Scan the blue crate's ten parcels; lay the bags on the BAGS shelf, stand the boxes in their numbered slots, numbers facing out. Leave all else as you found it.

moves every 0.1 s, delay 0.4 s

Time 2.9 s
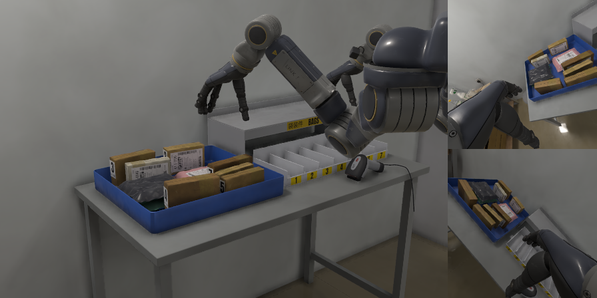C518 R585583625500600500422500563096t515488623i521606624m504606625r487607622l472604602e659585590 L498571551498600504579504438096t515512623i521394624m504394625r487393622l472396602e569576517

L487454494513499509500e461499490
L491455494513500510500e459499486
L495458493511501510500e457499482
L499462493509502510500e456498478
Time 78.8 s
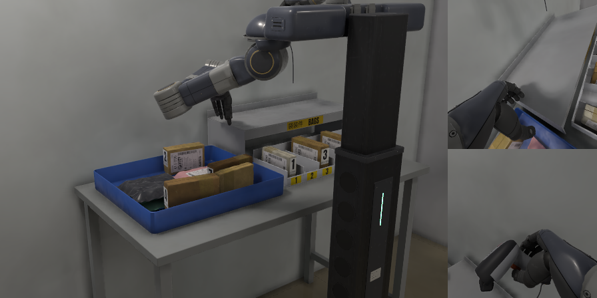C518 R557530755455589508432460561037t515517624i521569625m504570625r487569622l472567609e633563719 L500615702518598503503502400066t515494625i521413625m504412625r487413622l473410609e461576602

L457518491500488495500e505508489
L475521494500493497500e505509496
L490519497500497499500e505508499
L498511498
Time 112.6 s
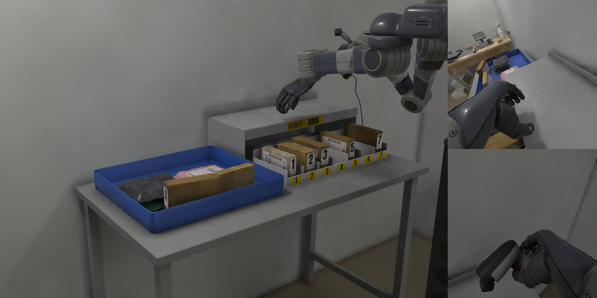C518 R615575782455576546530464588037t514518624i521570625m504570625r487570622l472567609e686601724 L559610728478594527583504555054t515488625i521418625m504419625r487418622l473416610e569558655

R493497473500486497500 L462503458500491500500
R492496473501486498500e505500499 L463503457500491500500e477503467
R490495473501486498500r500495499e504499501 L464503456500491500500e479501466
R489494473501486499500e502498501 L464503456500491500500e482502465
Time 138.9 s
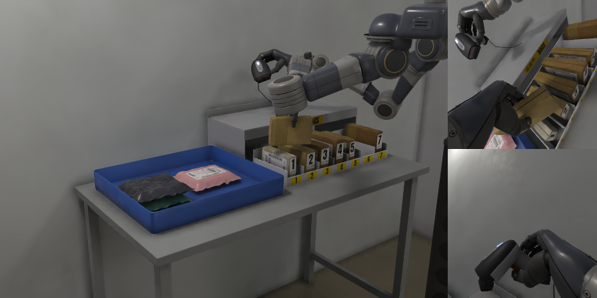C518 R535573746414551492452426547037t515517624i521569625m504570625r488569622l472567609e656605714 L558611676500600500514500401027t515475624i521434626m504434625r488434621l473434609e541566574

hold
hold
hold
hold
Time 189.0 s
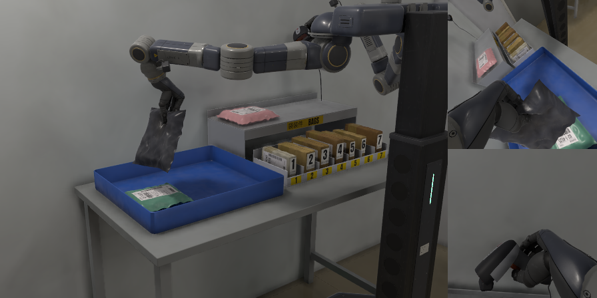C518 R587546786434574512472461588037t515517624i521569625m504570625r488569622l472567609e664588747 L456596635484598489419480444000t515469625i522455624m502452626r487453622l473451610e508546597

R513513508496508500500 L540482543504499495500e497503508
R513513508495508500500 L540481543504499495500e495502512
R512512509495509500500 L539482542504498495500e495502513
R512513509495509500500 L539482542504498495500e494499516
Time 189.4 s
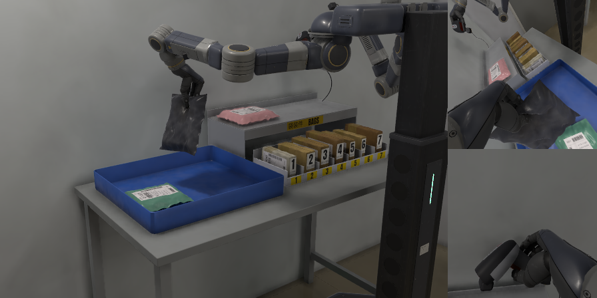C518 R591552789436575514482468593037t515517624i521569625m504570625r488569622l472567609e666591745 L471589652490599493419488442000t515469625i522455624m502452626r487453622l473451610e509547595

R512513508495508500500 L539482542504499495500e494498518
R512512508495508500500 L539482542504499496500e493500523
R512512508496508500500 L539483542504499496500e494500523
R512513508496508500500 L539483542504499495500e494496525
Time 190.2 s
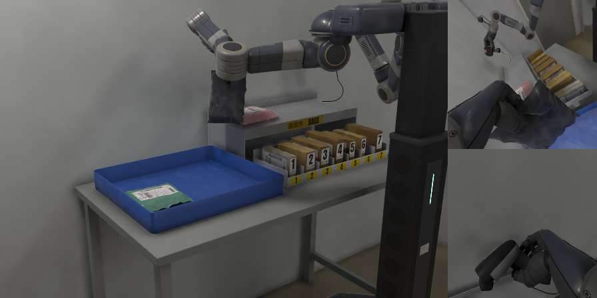C518 R601564798440578519508482598037t515517624i521569625m504570625r488569622l472567609e667595741 L507573693505600504421507439000t515469625i522455624m502452626r487453622l473451610e505547607

R512511508495508500500 L539483542504499495500e500494535
R511513507495508500500 L539485541504499496500e501495537
R511512508496508500500 L538484541504499496500e504494537
R510510507496507500500 L538484541505499496500e506494537
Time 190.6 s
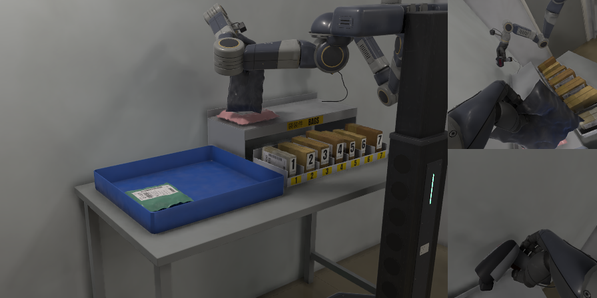C518 R606571802443579521521489597037t515517625i521569625m504570625r488569622l472567609e667598739 L524566712512599509423515438000t515469625i522455624m502452626r487453622l473451610e503546620

R509509505497506500500 L538485542505499496500e509496540
R506506504498505500500 L539484542504499496500e512494541
R505505503498504500500 L537485539504498495500e513494537
R504503501498503500500 L529488530e512495528
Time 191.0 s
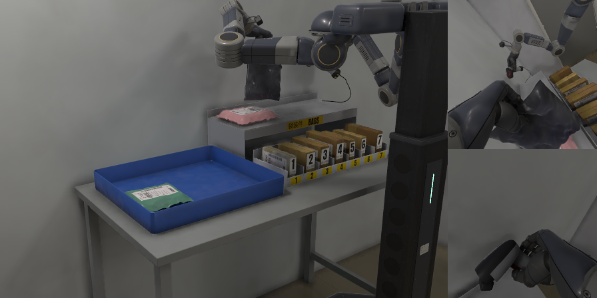C518 R610577806446581522532496595037t515517625i521569625m504570625r488569622l472567609e668598738 L541560731519597515425524438000t515469625i522455624m502452626r487453622l473451610e503543636

R503502500 L519492520503499498500e510497522
L509495509
R500498498
hold
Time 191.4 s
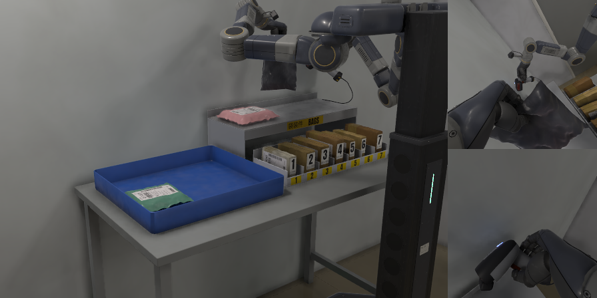C518 R613580809447582523539499592037t515517625i521569625m504570625r488569622l472567609e668599738 L558554750525595521428532439000t514468624i522455624m502452626r487453622l473451610e508540653

L500499497
hold
hold
hold
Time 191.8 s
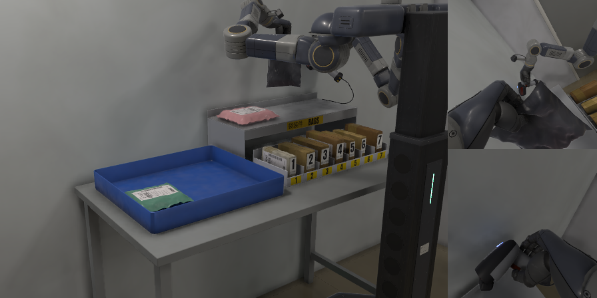C518 R613581809448582523540500592037t515517625i521569625m504570625r488569622l472567609e667599738 L561552754526594523429534439000t514468624i522455624m502452626r487453622l473451610e511539658

hold
hold
hold
hold
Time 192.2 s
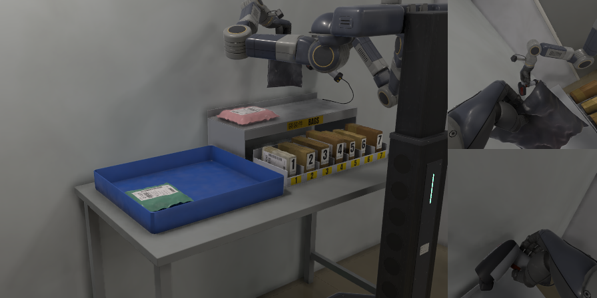C518 R613581809448582523540500592037t515517625i521569625m504570625r488569622l472567609e668599738 L561552754526594523429535439000t514468624i522455624m502452626r487453622l473451610e510539658

hold
hold
hold
hold
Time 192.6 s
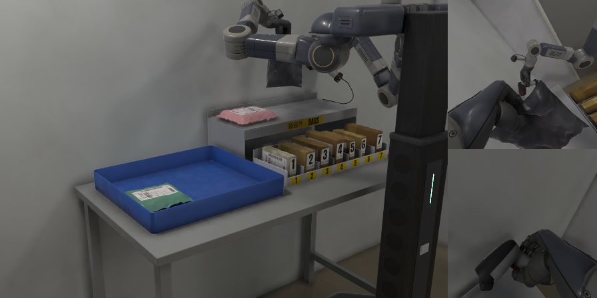C518 R613581809448582523540500592037t515517625i521569625m504570625r488569622l472567609e668599738 L561552754526594523429535439000t514468624i522454624m502453626r487453622l473451610e510539658

hold
hold
hold
hold
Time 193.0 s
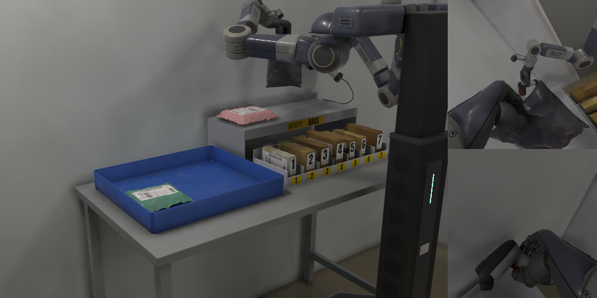C518 R613581809448582523540500592037t515517625i521569625m504570625r488569622l472567609e668599738 L561552754526594523429535439000t514468624i522454624m502453626r487453622l473451610e510539658

hold
hold
Rt500529493
hold
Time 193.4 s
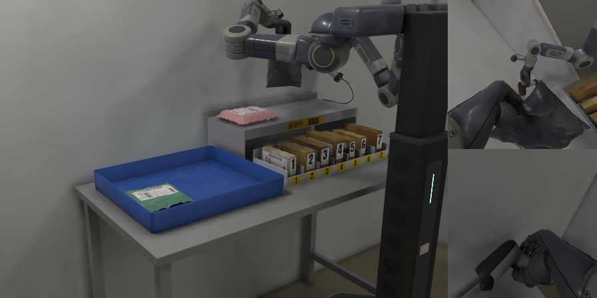C518 R613581809448582523540500592037t515517625i521569625m504570625r488569622l472567609e668599738 L561552754526594523429535439000t514468624i522455624m502452626r487453622l473451610e510539658

hold
hold
hold
L502507502500502505500
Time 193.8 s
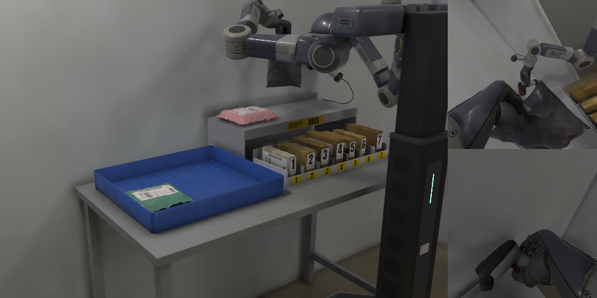C518 R613581809448582523540500592037t515517625i521569625m504570625r488569622l472567609e668599738 L561552754526594523429535439000t514468624i522455624m502452626r487453622l473451610e510539658

L504517506500504511500
L507528509500506518500
L509537511501508524500e512490518
L509540509502508526500e512489517
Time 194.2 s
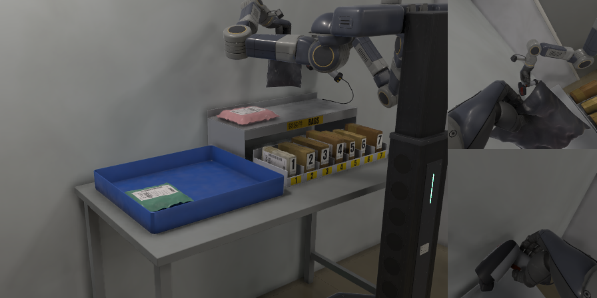C518 R613581809448582523540500592037t515517624i521569625m504570625r488569622l472567609e668599738 L561552754525594523428534439000t514468624i522455624m502452626r487453622l473451610e510539658

L507540506502508524500e511494515
L505539503500505517500e509502513
R500498498 L503538502498501511500e508506512
L504538502495498510500e511504514
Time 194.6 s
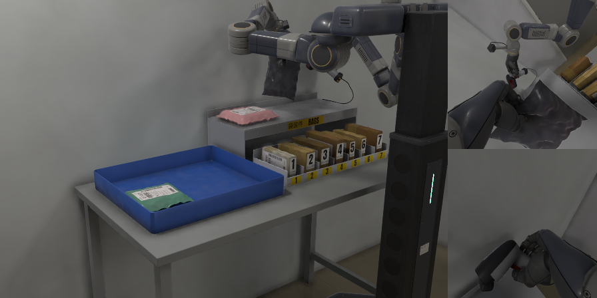C518 R613581809448582523540500592037t515517625i521569625m504570625r488569622l472567609e668599738 L563567759499598522416511447000t514468624i522454624m502452626r487453622l473451610e514537664

L506535502493496511500e517500520
L508531503493496510500e519500521
L508527504494497508500e519503520
L508524504496498507500e517506517
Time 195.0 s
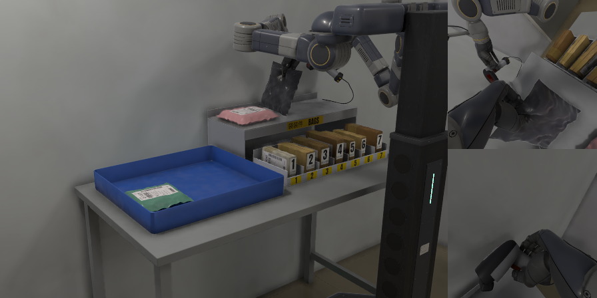C518 R614581809448582523540500592037t515517624i521569625m504570625r488569622l472567609e668599738 L564585761477595521413489452000t514468624i522454624m502452626r487453622l473451610e518536670

L508522503497498506500e516507515
L509521504497498504500e516506513
L509520505498498504500
L509519505498499505500
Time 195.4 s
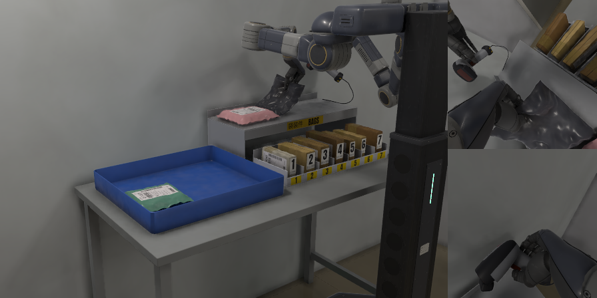C518 R614581809448582523540500592037t515517624i521569625m504570625r488569622l472567609e668599738 L567598763463592510418472450000t513467624i522455624m502452626r487453622l473451610e526536679

L509519504498499505500
L507515503498499503500
L505510501499499502500
L502504499
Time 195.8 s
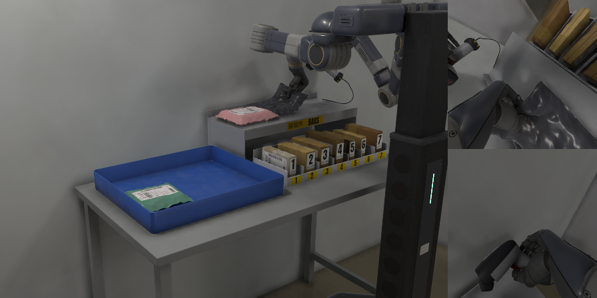C518 R614581809448582523540500592037t515517625i521569625m504570625r488569622l472567609e668599738 L571608766456590504422464449000t513467624i522455624m502452626r487453622l473451610e533539685

hold
hold
hold
hold
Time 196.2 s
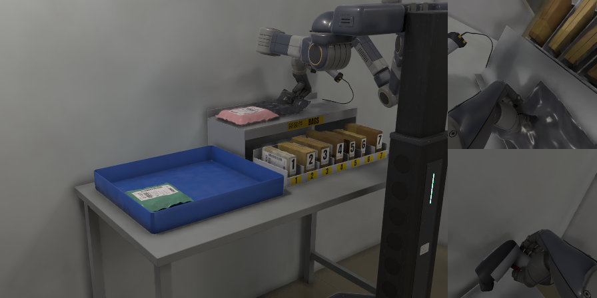C518 R614581809448582523540500592037t515517625i521569625m504570625r488569622l472567609e668599738 L573614767452588501424459449000t513467624i522454624m502453626r487453622l473451610e539542689

hold
Rt502529493r500495499
L499500498
hold
hold
L500499498
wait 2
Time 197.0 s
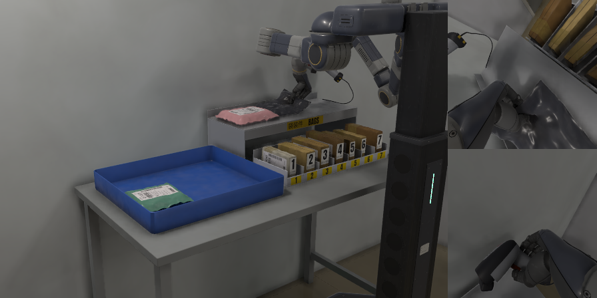C518 R614581809448582523540500592037t515517625i521569625m504570625r487569622l472567609e668599738 L573614767452588501424459449000t513467624i522454624m502453626r487453622l473451610e540542689

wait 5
Lt503484495i498503499m501499499r499493501l497494502
Lt502507500i500482503m499479502r498479502l495477503
Lt501527501i501459503m501465501r500459501l498464500
Lt501531500i499464500m500462499r499465499l502470498
Lt501528499i497474497m502476498r502478497l503480496
Lt500511499i498485496r502492497l503489497
Lt500502500i499489497
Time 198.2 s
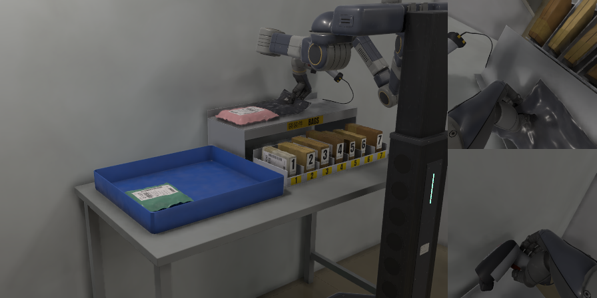C518 R614581809448582523540500592037t515517625i521569625m504570625r487569622l472567609e668599738 L573614767452588501424459449006t514467624i522448626m502446627r486444623l470443612e540542689

Lt500497500i500491498r501499500l501498499
Lt500498500
hold
R498494498500496499500 L502500500i501496500
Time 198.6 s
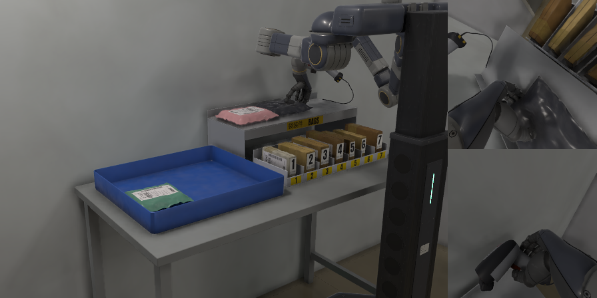C518 R614581809448582523540500592037t515517625i521569625m504570625r487569622l472567609e668599738 L573614767452588501424459449072t515499624i521414626m503410626r486410622l471411609e539542689

R496488498501491498500 L505500502
R493478497503484497500 L509499504i501497501
R490469495505477496500 L512498507i501498501
R490462493508474495500 L514497508i501499501
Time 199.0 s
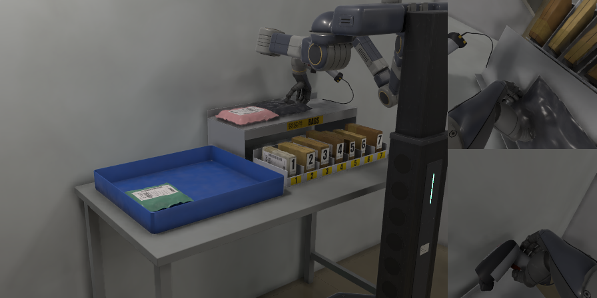C518 R614581809448582523540500592037t515517625i521569625m504570625r487569622l472567609e668599738 L573614767452588502424459449074t515497624i520408624m504409626r488408622l473408608e539542689

R491459492510473495500 L514495507
R492458489511473495500 L511488506501499498500i500502500e511495504
R494457485512473495500 L508480505503497496500i500504500
R496457482513474495500e507476513 L505471503505496494500
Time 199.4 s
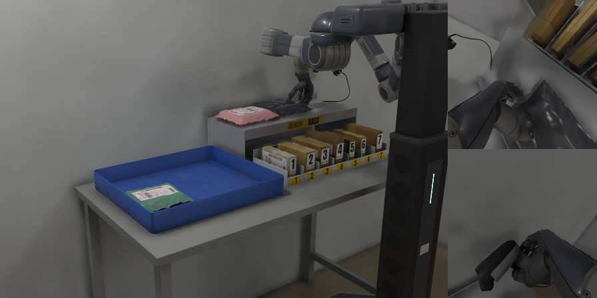C518 R610572808447584514517495598037t515517625i521569625m504570625r487569622l472567609e669593743 L577613770452588502424459449075t515497624i521406625m504409626r488408622l473408608e543543691

R497458480513475496500e506474512 L503465500505495492500
R498458478514475496500e504475511 L501468499505495492500
R499460476514476496500 L501478499504496494500
R500467480511481497500 L500488499
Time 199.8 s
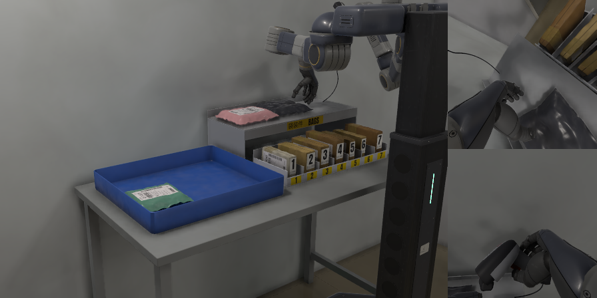C518 R607555804451587506475479595037t515517625i521569625m504570625r487569622l472567609e671583750 L582609773454589502424462447074t515497624i521407625m504409626r488408622l473408608e547541693

R501477485508487498500
R500488491504493499500
R500496496501497500500
hold
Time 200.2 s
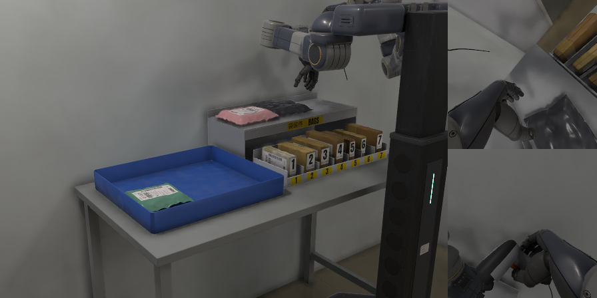C518 R607537795454589507441464572037t515517625i521569625m504570625r487569622l472567609e673572755 L583596774464593506425474439073t515497624i521409625m504409626r488408622l473408608e542536690

hold
hold
hold
R499498497
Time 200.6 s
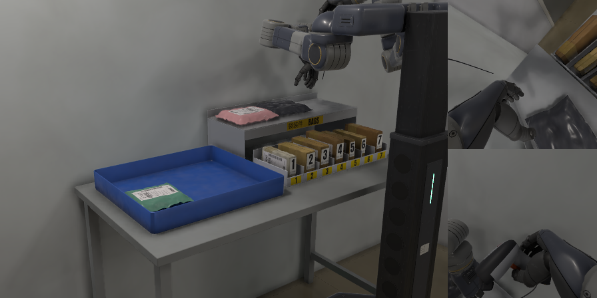C518 R607531791455589508432460561037t515517625i521569625m504570625r487569622l472567609e672567757 L584595774464593506425475439073t515497624i521409625m504409626r488408622l473408608e542536690

hold
R499499497
hold
hold
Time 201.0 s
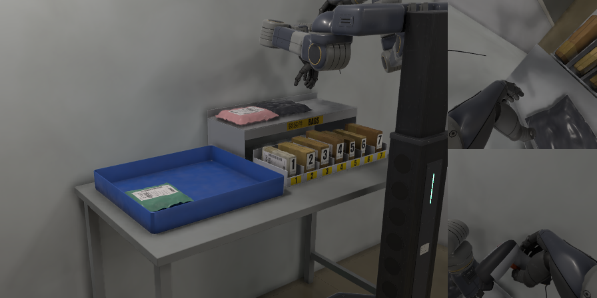C518 R607531791455589508432460561037t515517625i521569625m504570625r487569622l472567609e672568757 L583595774464593506425475439073t515497624i521409625m504409626r488408622l473408608e542536690

hold
B500501500
B499506500
B497515500
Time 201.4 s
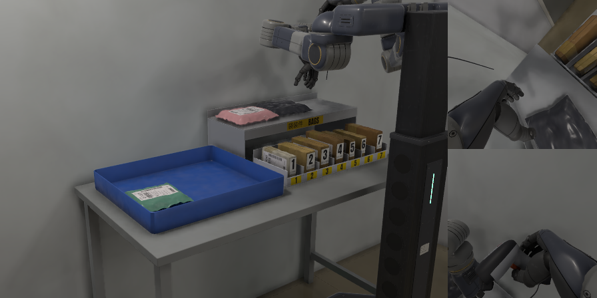C518 R607531791455589508432460561037t515517625i521569625m504570625r487569622l472567609e672568757 L583595774464593506425475439073t515497624i521409625m504409626r488408622l473408608e542536690

B495526500
B494536500
B493545499
B491552499
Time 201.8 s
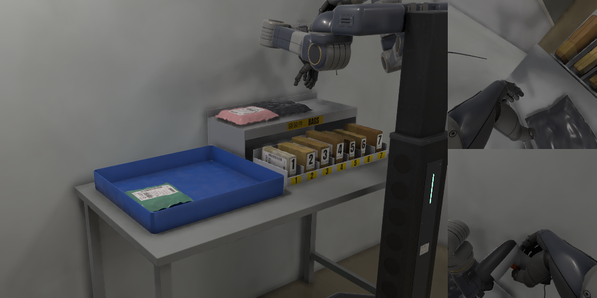C518 R606531791455589507432460561037t515517625i521569625m504570625r487569622l472567609e672568756 L583595774464593505425475439073t515497624i521409625m504409626r488408622l473408608e542536690

Rt500529493 B490558499
B489562500
B489564499
B489565499
